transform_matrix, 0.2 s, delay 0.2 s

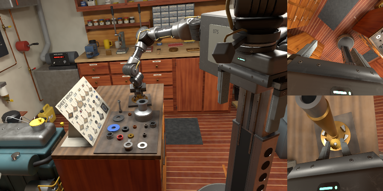R 306 -647 77, -20 -51 -84, -93 36 0, 33. L 466 428 543, 0 0 -100, 0 -100 0, 110. Base. Camera 772 694 771, -31 -84 -44, -92 39 -9
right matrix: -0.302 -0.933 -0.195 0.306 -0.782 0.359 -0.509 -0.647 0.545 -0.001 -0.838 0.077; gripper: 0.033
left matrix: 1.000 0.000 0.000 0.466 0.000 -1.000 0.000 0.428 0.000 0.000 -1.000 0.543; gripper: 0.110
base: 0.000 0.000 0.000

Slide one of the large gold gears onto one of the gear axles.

right matrix: -0.301 -0.933 -0.195 0.305 -0.782 0.359 -0.509 -0.646 0.545 -0.001 -0.838 0.067; gripper: 0.025
